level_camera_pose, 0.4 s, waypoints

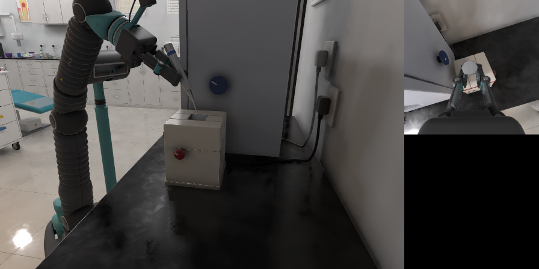R -52 70 542, 78 55 -29, -41 11 -90, 17. Camera 1242, 0 35 94, 100 -1 0
R487517385578555471459511410017

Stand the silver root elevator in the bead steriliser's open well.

R489526384570566473458508410000
